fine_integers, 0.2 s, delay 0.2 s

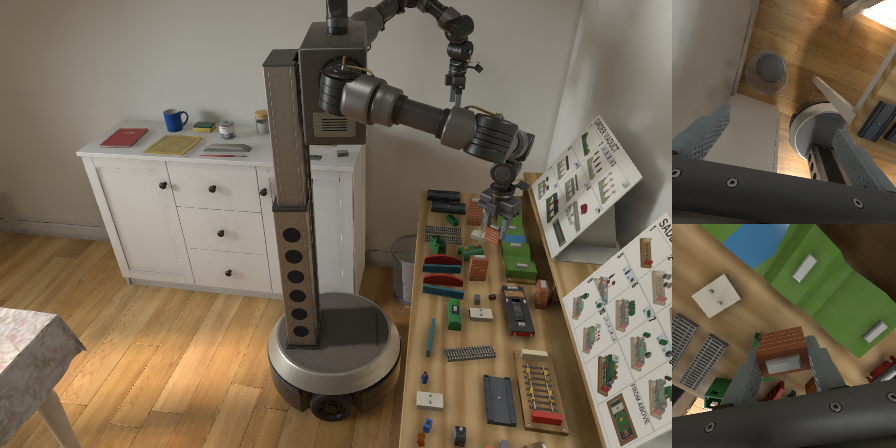R 520 -220 894, 0 0 -100, 70 -72 0, 45. L 482 440 1060, 0 0 -100, 0 -100 0, 110. Base. Camera 133 -1453 1716, -6 84 -54, 100 5 -3
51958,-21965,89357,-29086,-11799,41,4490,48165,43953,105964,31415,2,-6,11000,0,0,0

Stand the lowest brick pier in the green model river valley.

51975,-21862,89370,-29077,-11829,42,3516,48045,43995,105964,31414,11,2,11000,3,-1,1027
